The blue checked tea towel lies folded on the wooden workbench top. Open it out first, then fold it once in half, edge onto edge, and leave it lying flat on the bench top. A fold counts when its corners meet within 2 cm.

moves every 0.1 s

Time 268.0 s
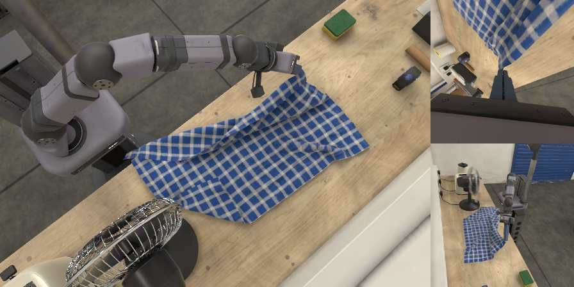C575 R558707362563574524425552540002e440637327

R492519534491484496500
R492521534491485496500
R493523533492485497500
R494525532493486497500
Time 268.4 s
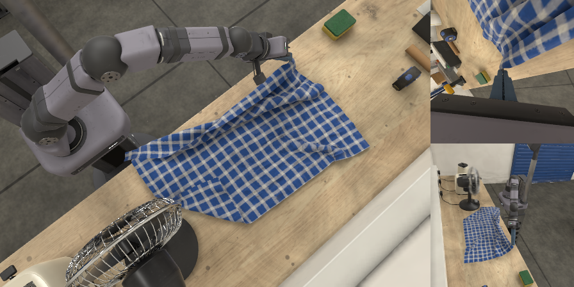C575 R554716376561574529421559515002e442640332

R495526529494487496500
R495522522495490497500
R496516516496493498500
R499508508498496499500
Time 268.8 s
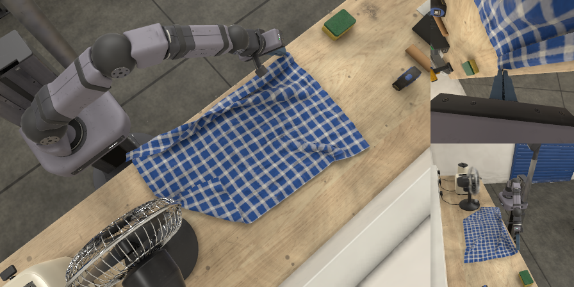C575 R552725387559574532422563498002e444645337

hold
hold
hold
hold
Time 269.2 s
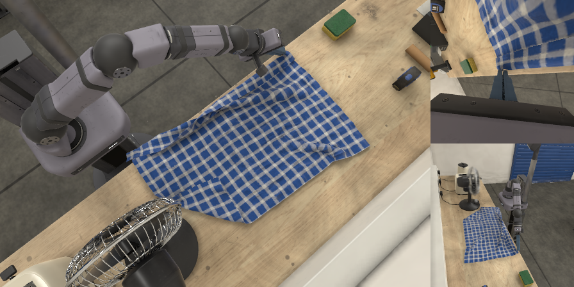C575 R552726387559574533423563496002e445646337

R496501507501504499500
R493502513502509499500
R492503516502511498500
R493504516502511498500
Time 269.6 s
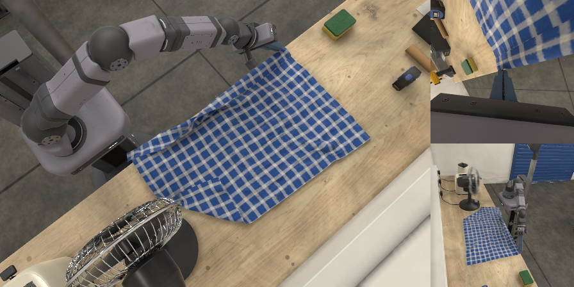C575 R550727392563572528424564506002e442645341

R495507514503511498500
R496510511503512498500
R496513509503512498500
R499513508503512498500
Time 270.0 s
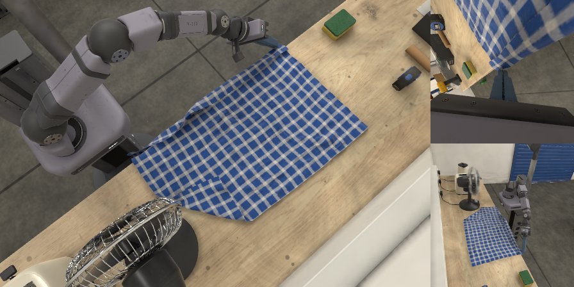C575 R548731397570569518429567523002e441647347

R500511506503511498500
R500507503502507498500
hold
hold
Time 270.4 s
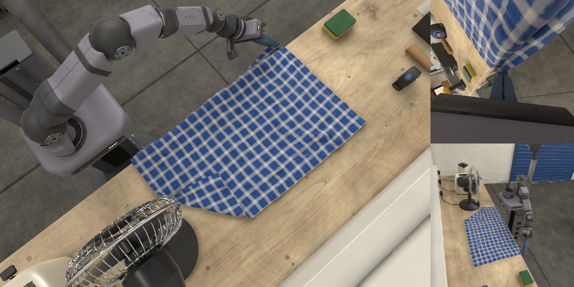C575 R548734398573567514433568530002e440650350

hold
hold
hold
hold
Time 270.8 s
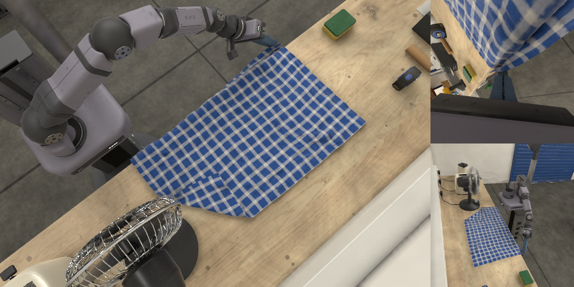C575 R548734398573567514432567530002e440650350

hold
hold
hold
hold
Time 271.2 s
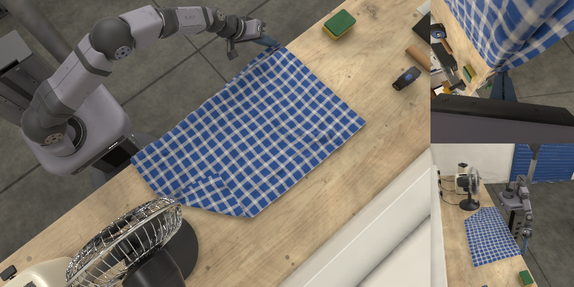C575 R548734398573567514432567530002e440650350

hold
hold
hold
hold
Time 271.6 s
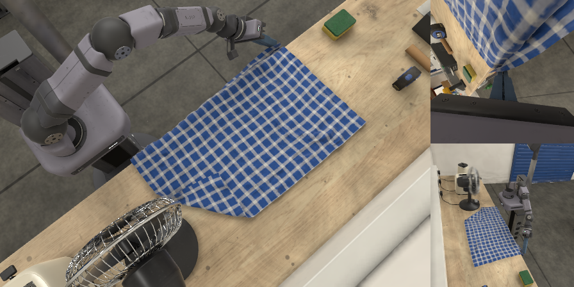C575 R548734398573567514432567530002e440650350

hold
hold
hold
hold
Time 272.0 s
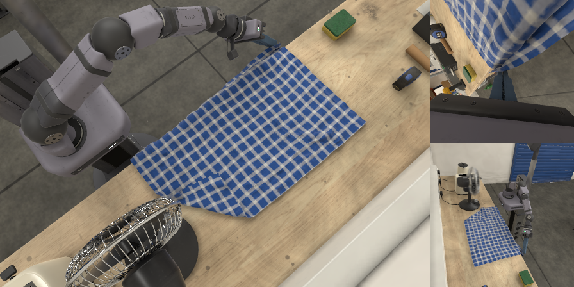C575 R548734398573567514432567530002e440650350

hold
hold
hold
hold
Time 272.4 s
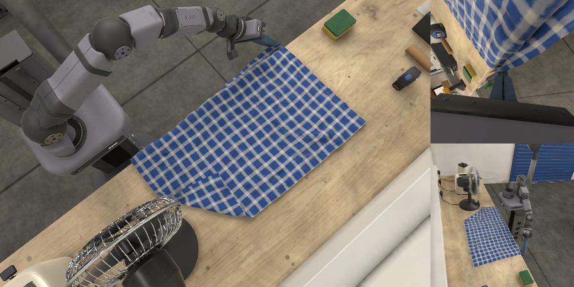C575 R548734398573567514432567530002e440650350

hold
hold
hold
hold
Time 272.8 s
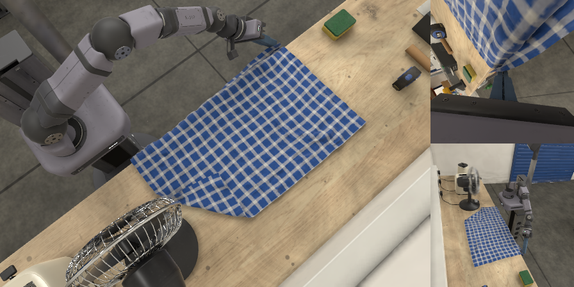C575 R548734398573567514432567530002e440650350

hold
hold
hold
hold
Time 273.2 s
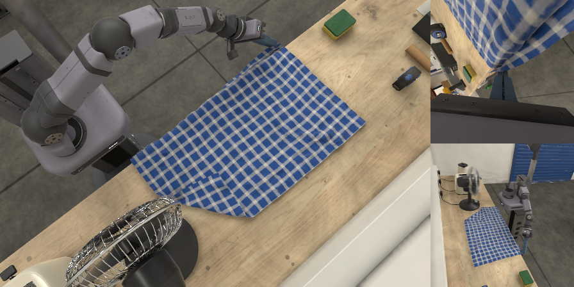C575 R548734398573567514432567530002e440650350

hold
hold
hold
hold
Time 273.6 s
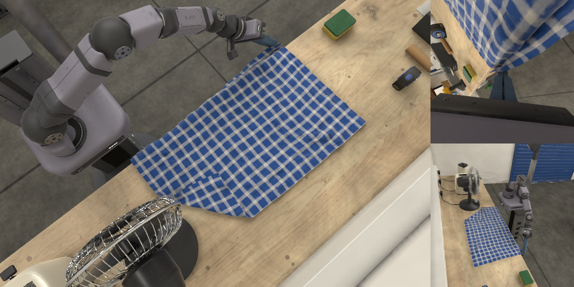C575 R548734398573567514432567530002e440650350

R499500502500500500524
R498500503
R497500504
R496500504
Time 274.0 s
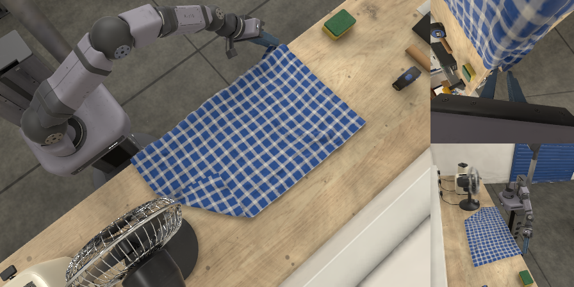C575 R547734400573567514432567530026e440650351

R491499505502502502500
R486497507503505504534
R479490510505509505500
R475482511508512507500
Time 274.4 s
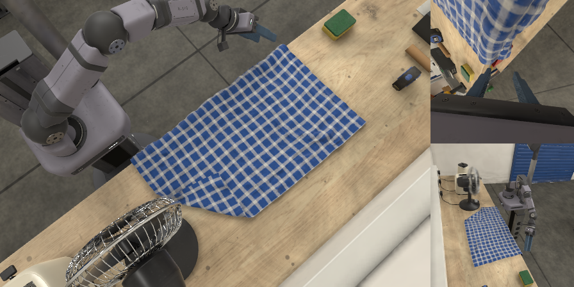C575 R540731403570570511432561541060e437648352

R481473502510514508500
R491467492510514507540
R498469482510514506540
R501475476510515505539
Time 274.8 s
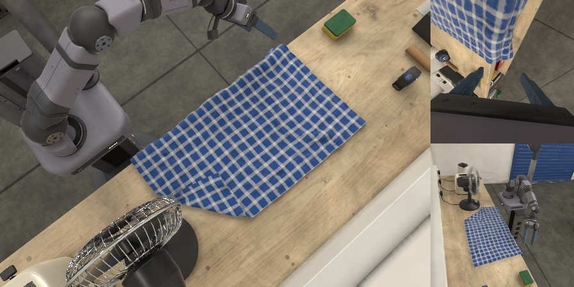C575 R536718399565575508438547563114e433641350

R504483470510516503500
R508490464510516501500
R509496460509516500500
R510498459509517500500
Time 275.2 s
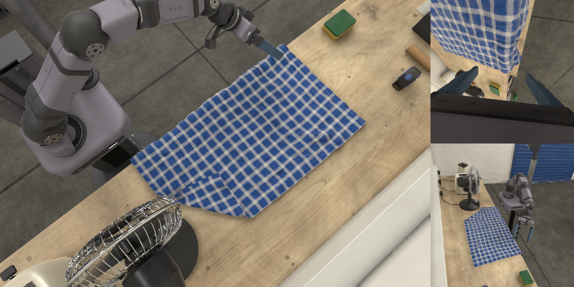C575 R539714383566575503456535582128e432635343

R510498459509517499500
R510498458509516499500
R509498457509516499500
R510498456509516499500
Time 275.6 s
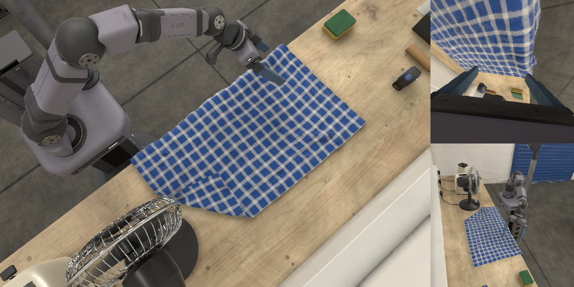C575 R543713367567574498475525594128e432632336

R510500453508516498500
R511503448507516497500
R511505446506515496500
R511507445505514495500
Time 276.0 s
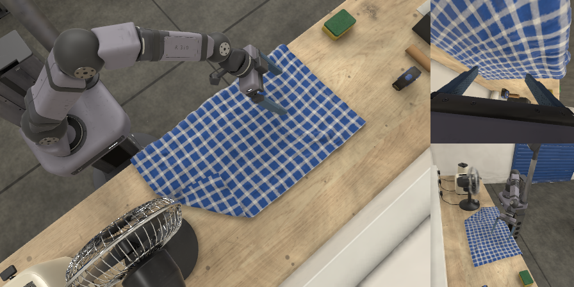C575 R548714342569572489502513599128e433630329

R510508445504513494500
R510508445504513494500
R511508445504513494500
R511508446504513495500
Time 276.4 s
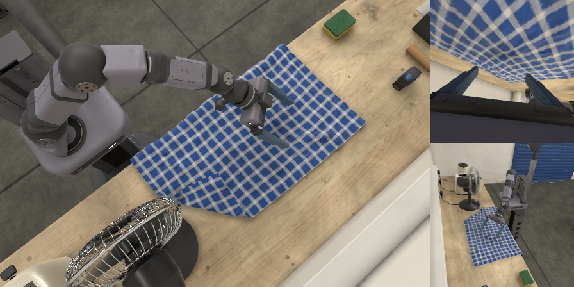C575 R552718318572566480522506597128e435631322

R510508450504512495500
R509508456503510495500
R509512470502506497500
R510515484501503498500
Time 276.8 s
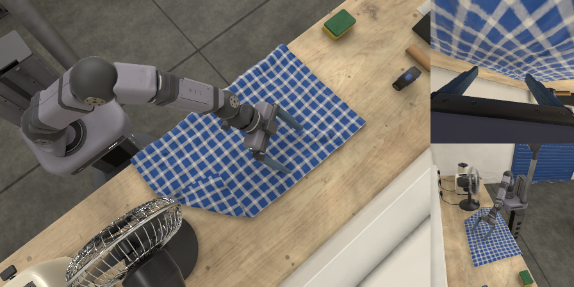C575 R556723302573564474533500594128e440634317

R509517493500502499500
R508515497
R504508499
R501502499
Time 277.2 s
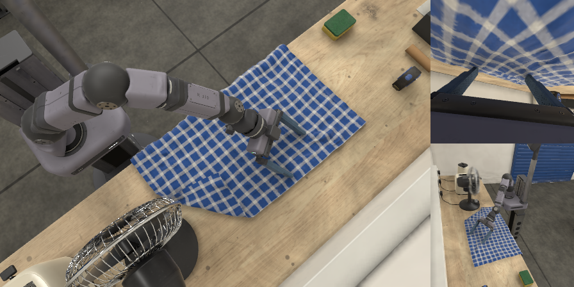C575 R558728301573563473534500594128e444639316

hold
R500500500
hold
R500502501
R500503500
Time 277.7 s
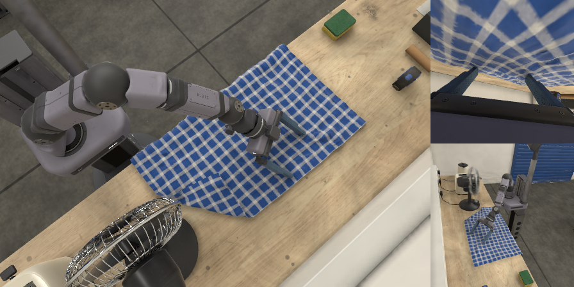C575 R558728300573563473534500594128e444639316

R500504500
R500505500
R500506500
hold
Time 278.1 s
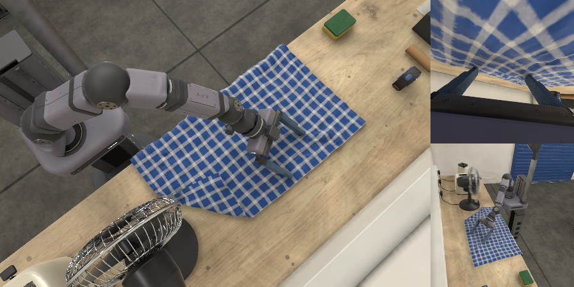C575 R558728300573562473535500594128e444639317

hold
R501506500
R506506498
R513506497
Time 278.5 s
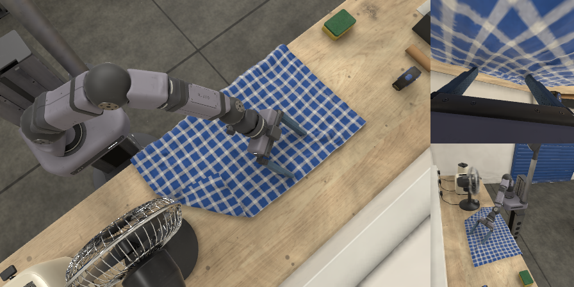C575 R560728300573562473535500594128e445640317

R518506495
R519506494
R519506493
R519506493
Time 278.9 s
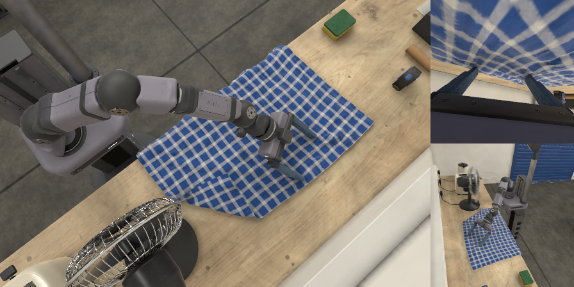C575 R568728298573563473535500594128e449645315

R519506492
R519507490
R518507488
R517507487
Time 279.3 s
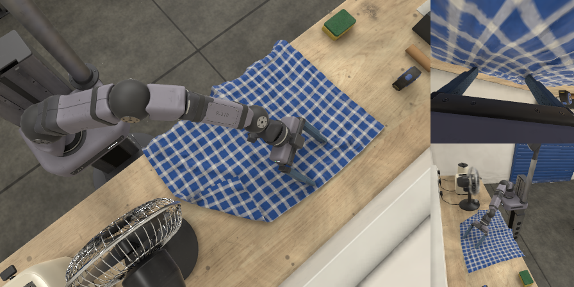C575 R574728295573563473535500594128e453652314

R516507487
R516507486
R516507486
R515507486
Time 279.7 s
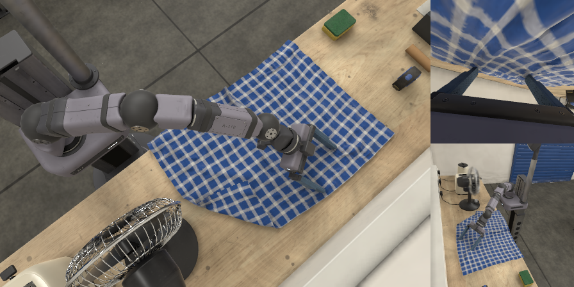C575 R582728289573563473534500594128e457660311

R513507488
R510507490
R506507494
hold
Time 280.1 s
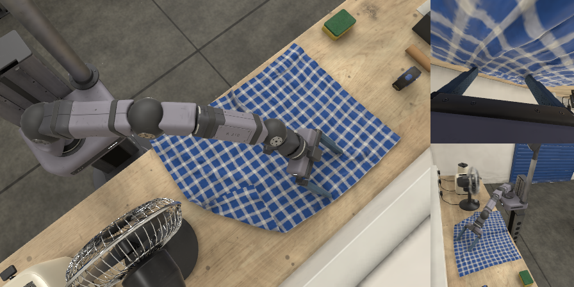C575 R585728286573562473534500594128e459667309

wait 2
R500507499501500501500
R501501500500500500500
R500496499501500501500
R498490499501500501490
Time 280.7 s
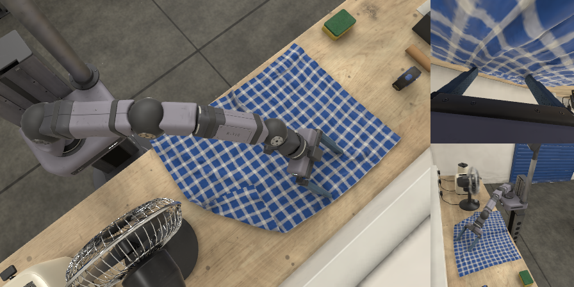C575 R585728286573563473534500594128e459667309

R485484496501505501460
R469483493502511502460
R457485491502514503460
R451490490502516504468
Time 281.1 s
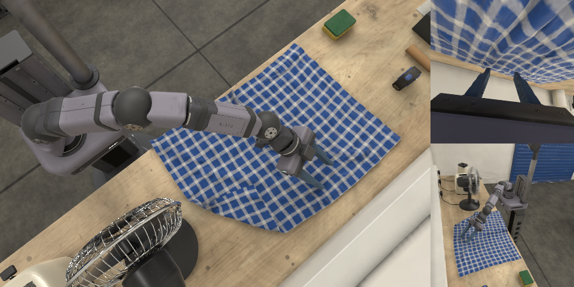C575 R574721283567565465546499589050e453652311

R448494489502518504500
R448497488502519504500
R448500488502519503500
R448502489503518503500
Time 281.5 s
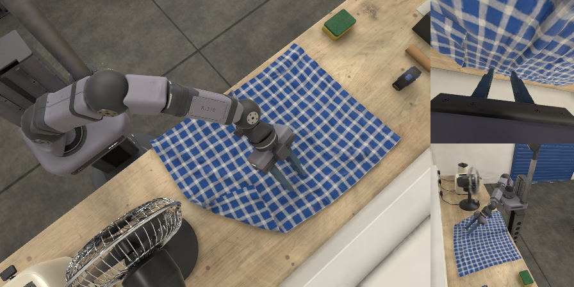C575 R552719278553569451568499573046e444639313

R448503489503518504500
R448504490503518504500
R449507491502518503500
R452508493502517503500
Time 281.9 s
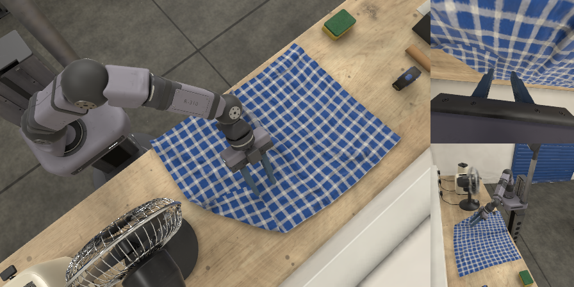C575 R529721274537573442585499553046e436631314

R463510494502513502500
R478512495502508502500
R489514495501504501500
R497515497
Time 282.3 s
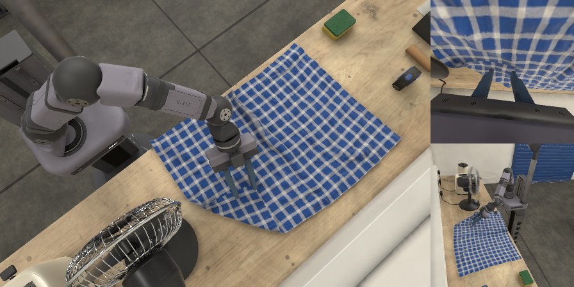C575 R518725272528575440591500542046e435630314

R500511498
hold
hold
hold
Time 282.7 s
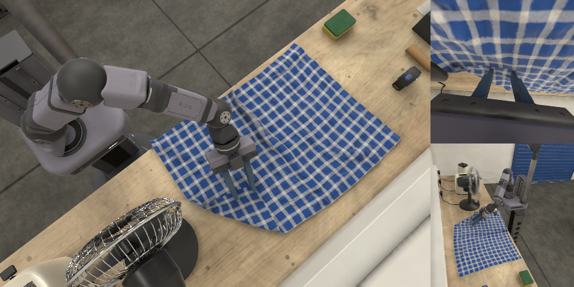C575 R518728271527575440591500541046e436631314

hold
hold
R500501500500501500490
R500501500500501500490
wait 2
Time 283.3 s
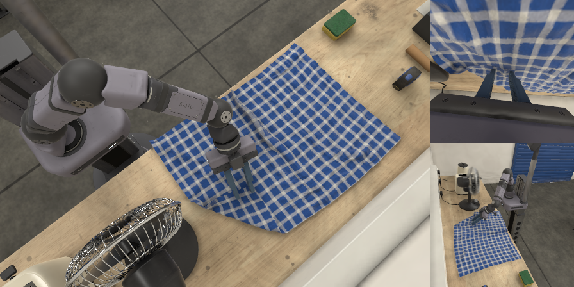C575 R518728271527575439591500540036e436631314

R501501500501500500490
R501501500501500500490
hold
R500501501500499500503
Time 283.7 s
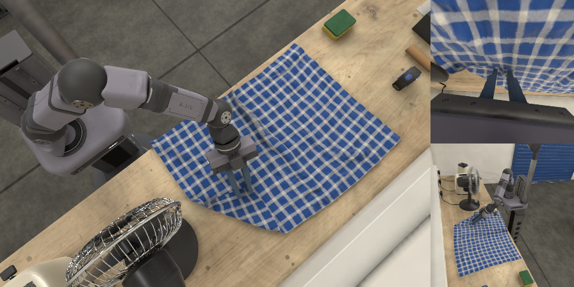C575 R518728271527575440592500540027e436631314

R500500501500499500492
R500500500500500500490
hold
R501501500
R501501500500500500491
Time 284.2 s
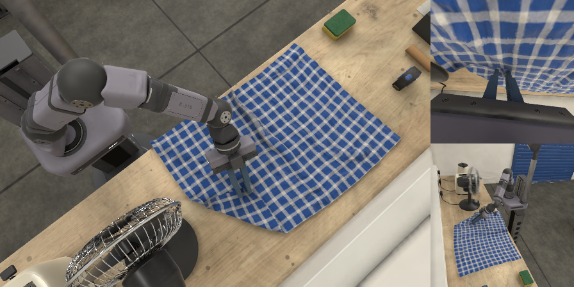C575 R518728272527575440591500541019e436631314

hold
hold
R500501500500500500503
R500500500
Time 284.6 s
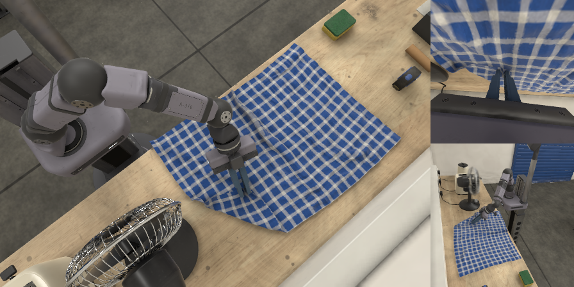C575 R518728272527575440591500541013e436631314

R500497500
R500496499500500500494
R500498499500500500494
R500501500500500500495
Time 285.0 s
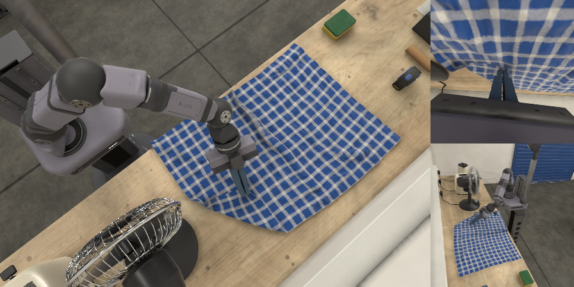C575 R518727271527575440591500541004e436631314

hold
R500501500
R500501500
R500502500
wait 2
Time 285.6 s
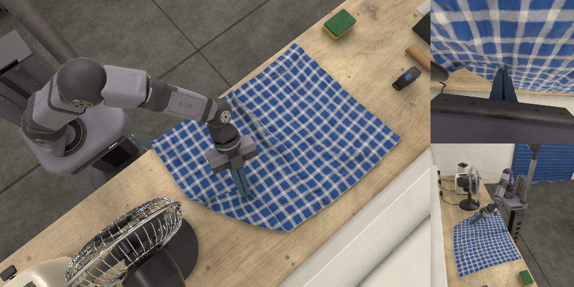C575 R518728272527575439591500541002e436631314

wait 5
R498493493499503500500
R496485485498506500500
R495477479498509499500
R493472475497511499500
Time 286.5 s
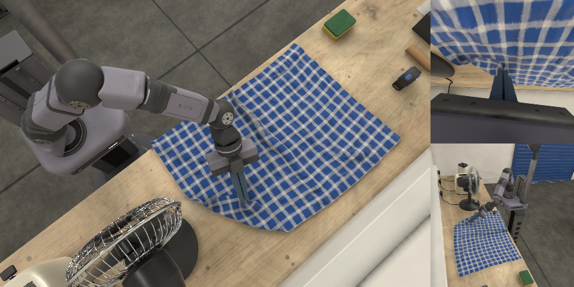C575 R517722266523573436594500533002e435630313

R492471472497512499500
R491474470496513499500
R490479467496514500500
R490486465495515500500
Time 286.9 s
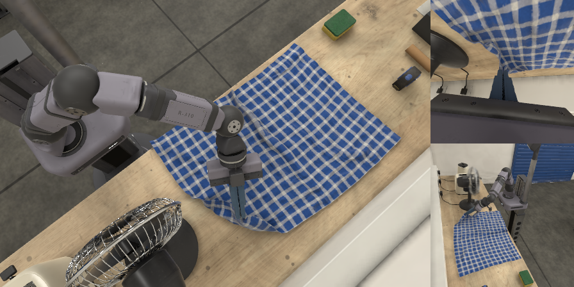C575 R513712255512570430598500517002e435630310

R490497463495516500500
R489507463495516500500
R490516466495514500500
R491522469496513500500
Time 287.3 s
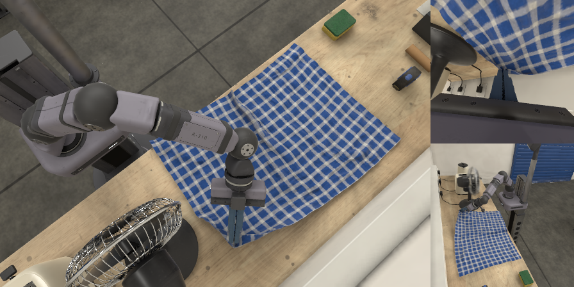C575 R508713238493565424600501492002e443638304

R493525473497511500500
R496525477497509500500
R501519480498505500500
R505512482499502500500
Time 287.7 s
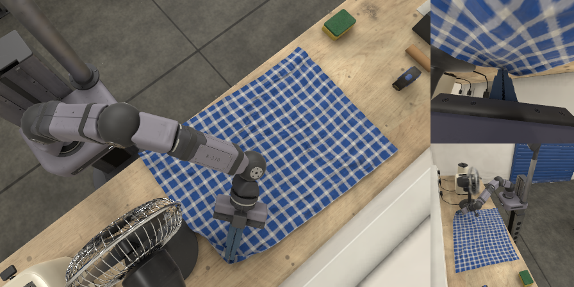C575 R506723227482562424598501478002e450649298

R508508482
R510506482
R510505484
R509504487
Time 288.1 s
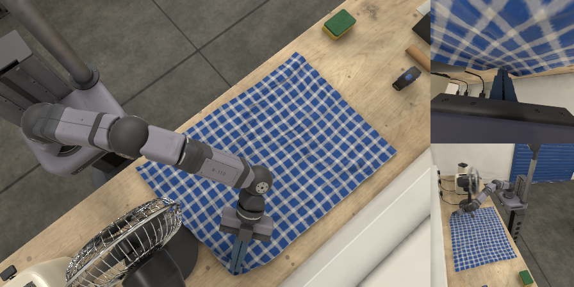C575 R510726220482562424597501478002e453657295

R505502492
hold
hold
hold
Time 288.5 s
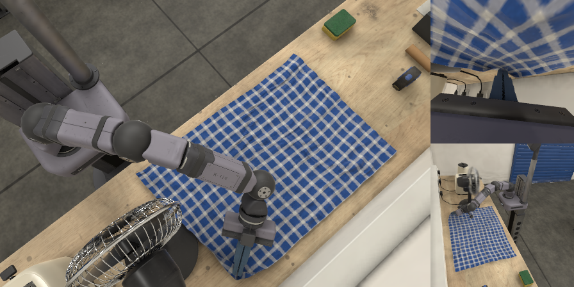C575 R511726218482562423598500478002e454660294

hold
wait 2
R500495499
R500489497500501500500
R500487496
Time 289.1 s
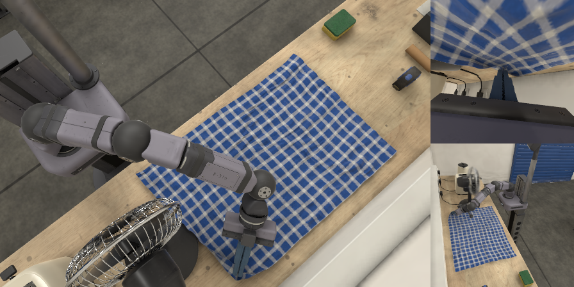C575 R511724217482562424597500478002e454659293

R499489496500500500540
R500492497500500500540
R500496498500500500540
R500496499500500500518
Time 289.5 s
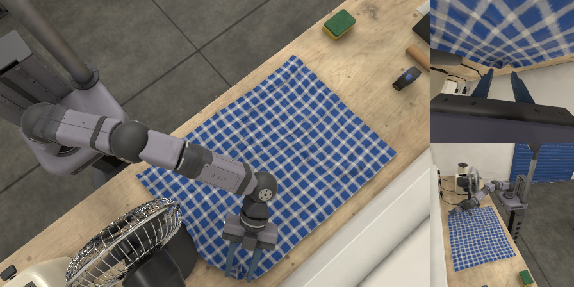C575 R511720216482562424597500477057e453659293

R500492500
R501485503
R504480508
R508480517
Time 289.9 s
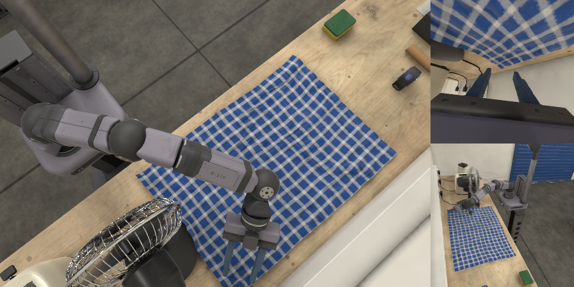C575 R512714217482562424597500477060e453657294

R511483525
R514488531
R514493532
R509498520
